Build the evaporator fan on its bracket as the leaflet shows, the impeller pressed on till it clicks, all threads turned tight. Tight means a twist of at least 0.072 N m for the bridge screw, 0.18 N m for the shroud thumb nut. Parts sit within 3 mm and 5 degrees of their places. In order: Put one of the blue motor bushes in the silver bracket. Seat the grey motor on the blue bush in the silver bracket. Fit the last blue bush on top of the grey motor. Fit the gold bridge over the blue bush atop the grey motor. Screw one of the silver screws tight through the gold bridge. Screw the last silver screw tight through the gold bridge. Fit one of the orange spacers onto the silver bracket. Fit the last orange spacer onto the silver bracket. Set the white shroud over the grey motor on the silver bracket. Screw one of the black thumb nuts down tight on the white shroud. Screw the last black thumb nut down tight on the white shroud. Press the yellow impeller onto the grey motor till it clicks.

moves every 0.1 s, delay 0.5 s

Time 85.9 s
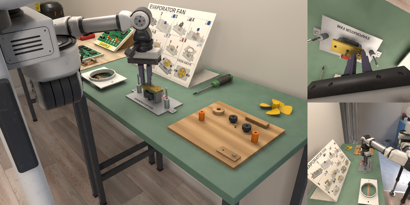C529 R488610480500600500400500509014e398560482

R500500500500441500500
R500499500501441499500
R500500500500440500500
R500500500500441500500
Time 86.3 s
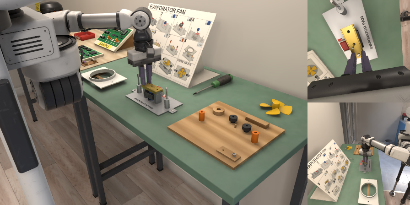C529 R488610480500600500426500433014e398552481

R500500500500441500500e501491497
R500500500500441500500e499498499
R500500500500441499500
R500500500500441500500e499500500
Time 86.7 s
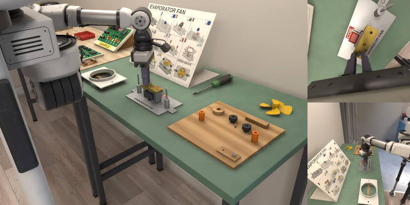C529 R488610480500600500501500400014e398545479

R499500499500441500500e500501500
R500500500500441500500e500505502
R500500500501441500486e500502501
R500500500500441500500
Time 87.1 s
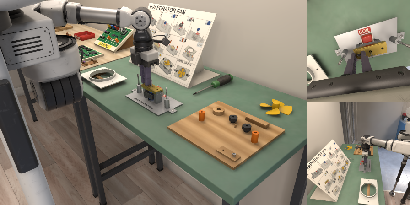C529 R488610480500600500574500433014e398542478

R500500500500444500500e501503501
R500500500500463500500
R500500500500485500500
hold
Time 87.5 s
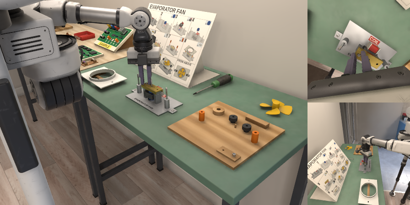C529 R488610480500600500600500510014e398543478

hold
hold
hold
R500500500500523500500e499511503
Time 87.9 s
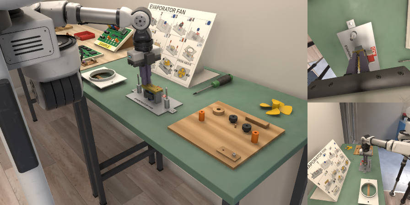C529 R488610480500600500581500559007e398543478

R500500500500546500500
R500500500500558500500
R500500500500559500500
R500500500500559500500
R500500500500559500500e500519505
R500500500500559500500
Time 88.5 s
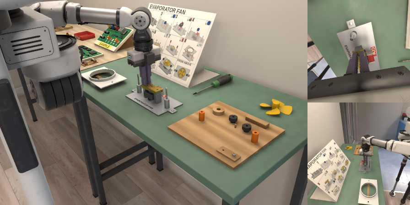C529 R488610480500600500591500542007e397547479

R500500500500559500500
R500500500500559500500
R500500500500559500500e501516503
R500500500500560500500
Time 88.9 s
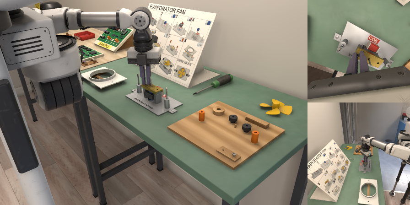C529 R488610480500600500592500461007e397554481

R500500500500560500500
R500500500500559500500
R500500500500559500500e499501500
R500500500500559500500e499495499
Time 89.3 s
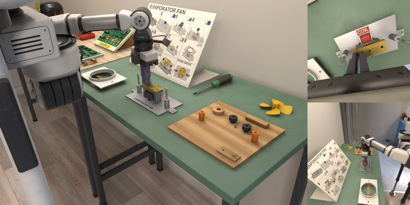C529 R488610480500600500533500406007e398560482

R499500500500559500500
R500500500500559500500
R500500500500559500500e500499500
R500500500500559500500e500492499
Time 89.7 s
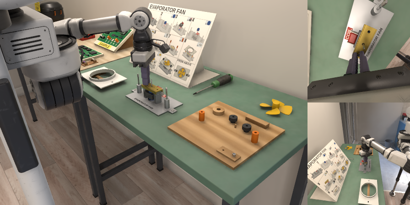C529 R488610480500600500452500412007e398564483

R500500500501559500500
R500500500501560500500
R500500500500560500510e501505501
R500500500500559501508e501493500
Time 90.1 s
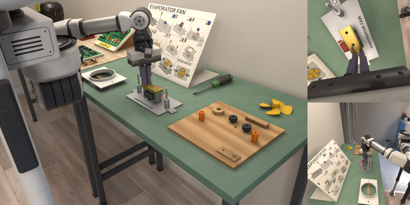C529 R488610480500600500403500476007e398564483

R500500500500555500500
R500500500500536500500
R500500500500515500500
hold
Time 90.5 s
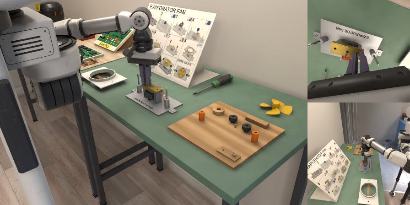C529 R488610480500600500417500556007e398565483

R500500500500496500500
R500500500500477500500
R500500500500456500500
R500500500500443500500e498484497
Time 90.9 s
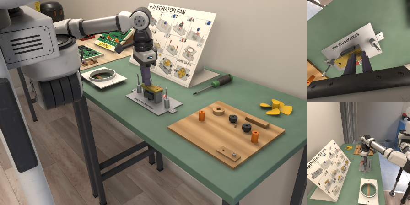C529 R488610480500600500465500594015e398564483

R500500500500441500500
R500500500500441500500
R500500500500441500500
R500500500500441500500
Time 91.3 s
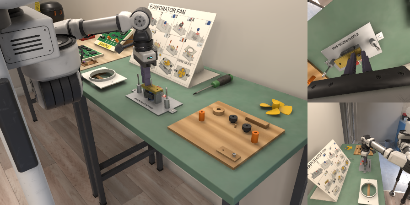C529 R488610480500600500448500585015e398562483

R500500500500441500500
R500500500500440500500
R500500500500440499500e499492497
R500499500500441499500
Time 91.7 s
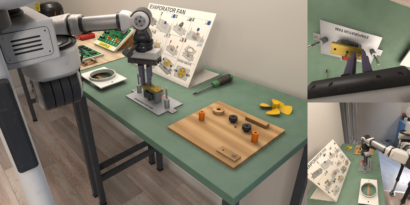C529 R488610480500600500402500519015e398556482

R500500500500441500500
R500500500500441500500
R500500500500441500500
R500500500500441500500e501485495
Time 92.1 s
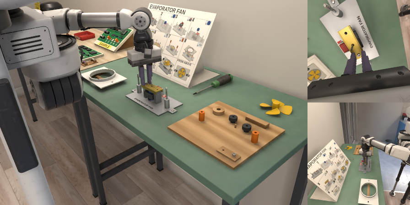C529 R488610480499600500420499440015e398550480

R500500500500441500500e501490497
R500500500500441500500e499504501
R500499500500441500500e499503501
R500500500500441500500e500498499
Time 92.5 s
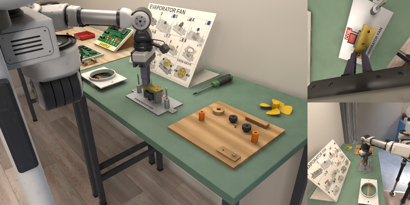C529 R488610480500600500490500400015e398544478

R500500500500441500500e500500500
R500500500500441500500e500499500
R500500500500441500485e499505502
R500500500500441500500e500501500
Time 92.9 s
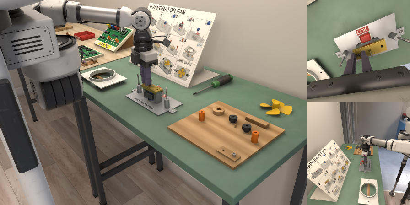C529 R488610480500600500567500426015e398543478

R500501500500444500500
R500500500500463500500
hold
hold
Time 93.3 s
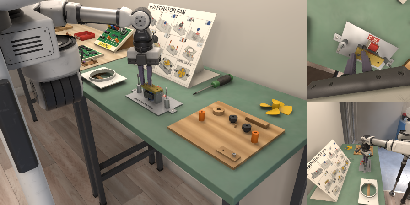C529 R488610480500600500600500499015e398543478

hold
hold
hold
R500500500500523500500
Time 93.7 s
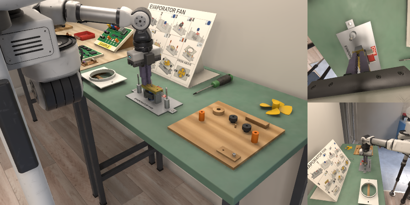C529 R488610480500600500581500559007e398540477

R500500500500546500500
R500500500500558500500e498521507
R500500500500559500500
R500500500500559500500
R500500500500559500500
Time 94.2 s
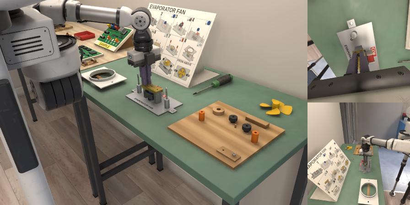C529 R488610480500600500587500550007e398541477

R500500500500559500500e501520505
R500500500500559500500
R500500500500559500500
R500500500500559500500
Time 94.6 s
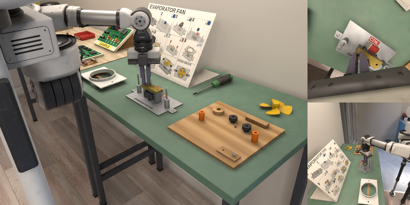C529 R488610480500600500596500470007e397549480

R500500500500559500500
R500500500500559500500
R500500500500559500500
R500500500500559500500e503516503
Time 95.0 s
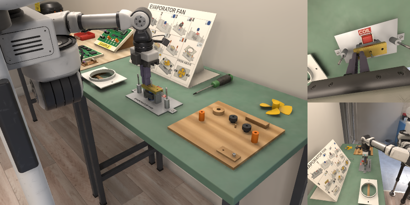C529 R488610480500600500543500410007e397556482

R500500500500559500500
R500500500500559500500e500501500
R500500500500560500500e500493499
R500500500500557500500
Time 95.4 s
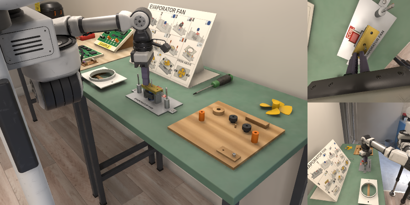C529 R488610480500600500462500408007e398561483

R500500500500483500500e499501500
hold
hold
hold
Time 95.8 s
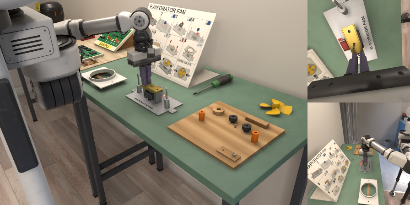C529 R488610480500600500406500465007e398563483

hold
R500500500500523500500
R500500500500547500500
R500500500500559500500e499495499
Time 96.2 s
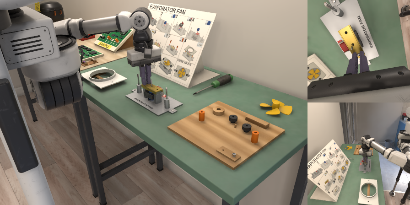C529 R488610480500600500412500452007e398564483

R500500500500559500500
R500500500501559500500
R500500500500556500500
R500500500500537500500
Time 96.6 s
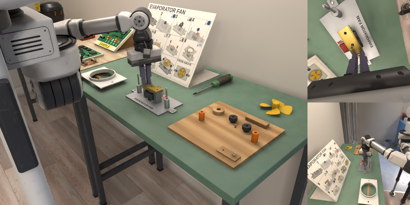C529 R488610480500600500402500480007e398565483

R500500500500516500500
hold
hold
R500500500500500500510
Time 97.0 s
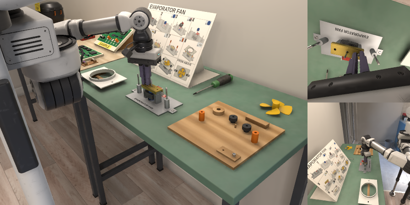C529 R488610480500600500418501557007e398566483

hold
hold
hold
hold
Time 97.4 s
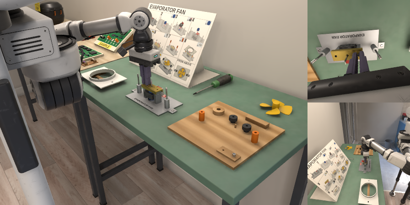C529 R488610480500600500427500568006e398566483

R500496500e499492499
R500490499e499483498
R501476497500497500500e502470497
R505464493500493500506e504465497
R512461484500484500500
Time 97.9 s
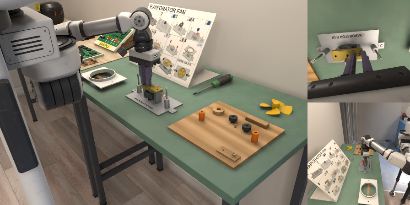C529 R488610480500600500427500568017e399566483

R519468473500475500500
R525481464500468500500
R528494459500464500500
R529503457499461500500
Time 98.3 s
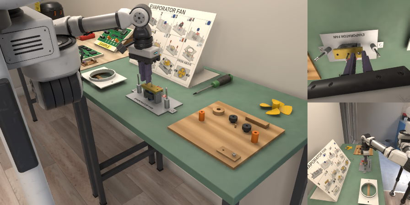C529 R488603479500600500425500566017e399556482

R529508457499460499500e537485507
R529511457500461499500e543499512
R529512457500461500500e548505513
R529511458499461500500e552506510
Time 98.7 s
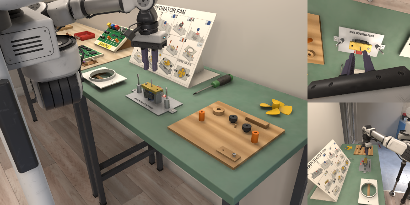C529 R496592467500600500406500535023e409543483

R529510457499460499500e553508508
R529510457500460499500e555504503
R529511457500461499500e556503499
R529511457499461500500e556502495
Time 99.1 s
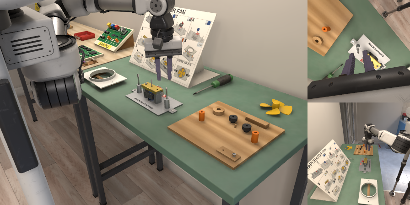C529 R507596449500600501402500481023e427539486

R529510457499460500500e556505492
R529510458500460500500e556505488
R529510457500461499500e553499482
R529511457500461499500e551501480
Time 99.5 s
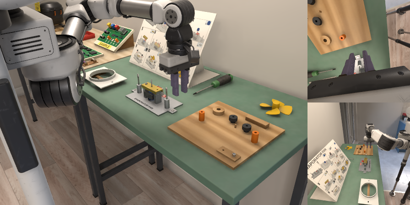C529 R518600431500600501427500432023e449541486

R529511458500460499500e550506478
R529513458499461500500e548504474
R527514459499463500500e543498471
R521515467500470499500e533498475
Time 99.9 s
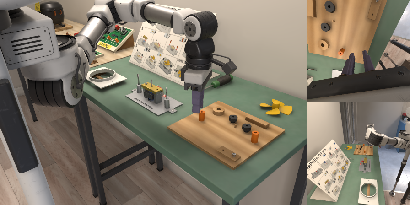C529 R529604413499600500473500404023e472542480

R515515478500479499500
R508510489500489499500
hold
hold
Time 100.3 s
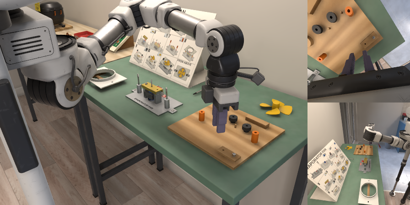C529 R540609396499600500527500404023e491543469

hold
R501506501500500500500
R501513501
R500515500
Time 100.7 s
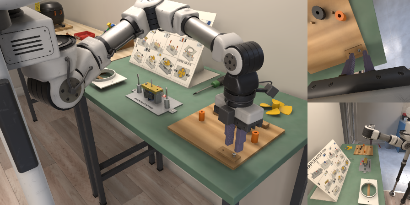C529 R545614387500600500551500414023e498543463

R500513500
R500508500
hold
hold
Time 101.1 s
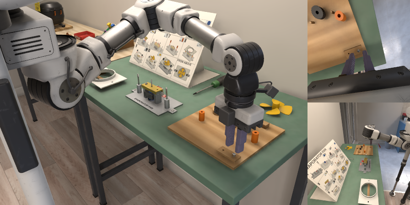C529 R545616387500600500551500414023e498544464

R500499500500499500477
hold
R500500500
hold
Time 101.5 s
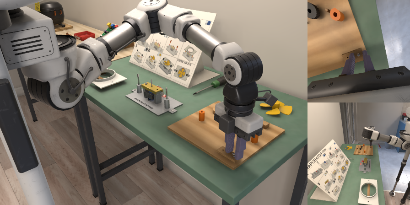C529 R545620387500600500551500414023e499546464

hold
hold
hold
hold
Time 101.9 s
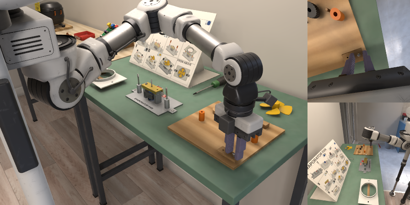C529 R545620387500600500552500414020e499546464

R500494500
R499487501
R495478508500498500500
R489474517500495500500
R481475530500490501500e469502525
R475479540500486501500e460508531
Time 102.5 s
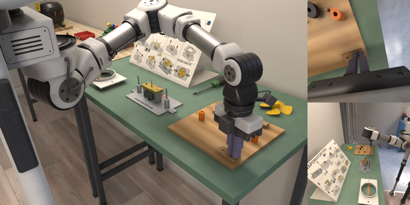C529 R545620387500600500552500414008e498545464

R471485545499485500500
R470488546500485500500
R470490546500484500500
R470491547500484501500
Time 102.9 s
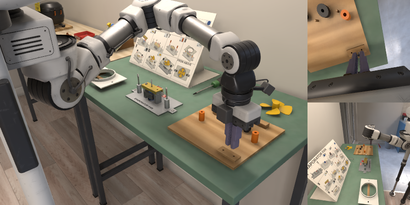C529 R542611392501600500556500417008e491542469

R469491547500484501500
R469491547501484501500
R469491547501484501500e442502507
R470491547500485500500
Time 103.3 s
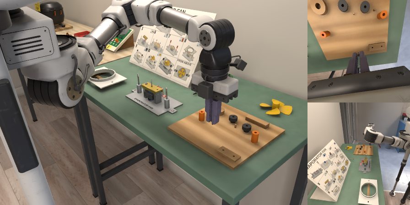C529 R531605411501600500572499431008e470542481

R470491547500485500500
R470491546500484501500
R470493546500484501500
R470498546500485500500
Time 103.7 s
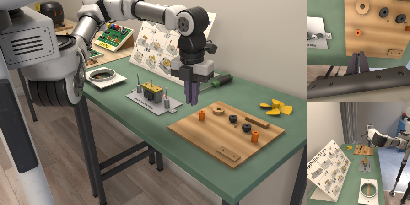C529 R520601430500600500586500449008e445541487

R472507542501486500500
R477516534501488501500e470514495
R486522521500493501500e483515499
R494524510500497500500
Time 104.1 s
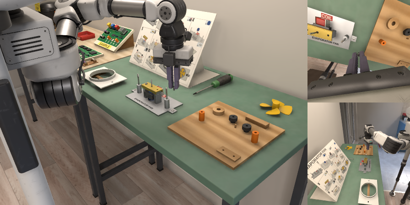C529 R508597450500600499595500469008e423543486

R499516503
R500506501
hold
hold
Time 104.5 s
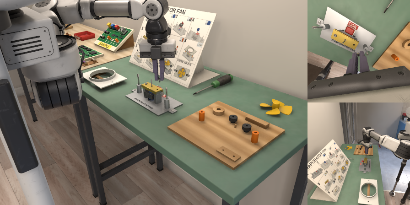C529 R498601466500600499599500487008e410548485

R500501499
R500502499
R500504500
R500504500
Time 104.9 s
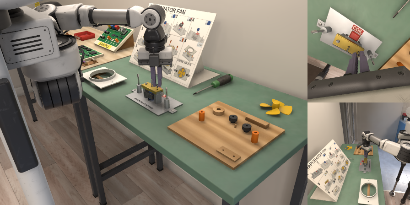C529 R498606467500600500599500488008e409549485

R500505500
R500505500
R500505500
R500505500
R500504500
